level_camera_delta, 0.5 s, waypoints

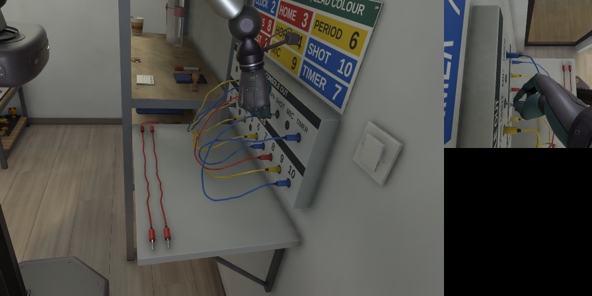R 169 328 766, 46 71 53, -6 62 -78, 0, tips 11 42 121, 17 53 124, 7 45 63, -11 43 56, -22 42 51. Base. Camera 607, 7 51 86, 99 -13 0

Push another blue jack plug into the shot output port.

R502503504500500500500t505499501i500499500m499499507r500499505l501499505 B500500500
